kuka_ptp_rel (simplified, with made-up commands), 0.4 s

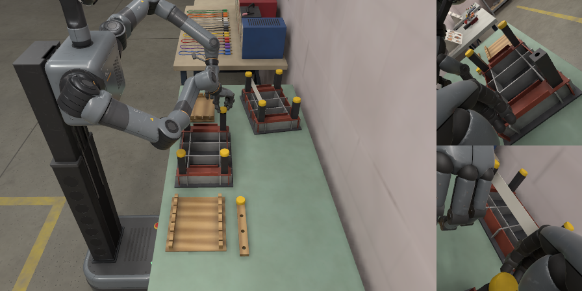R joints 54 4 -67 81 25 -65 45, 527 222 180, 1 0 -100, 77 63 1, 29, tips 18 23 123, 25 69 125, 6 67 124, -14 43 56. L joints 80 91 -106 99 146 -54 -97, 462 359 177, 1 -1 -100, -1 100 -1, 44, tips 17 -16 124, 26 -77 124, 6 -77 125, -15 -77 121. Torso joints 789. Base. Camera 489 -1073 1044, 1 76 -64, 100 -2 -1

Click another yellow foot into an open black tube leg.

R: PTP_REL {A1 -0.19, A2 -0.17, A3 -0.24, A4 -0.48, A5 -0.22, A6 0.46, A7 0.04}
R: GRIP(14.0)
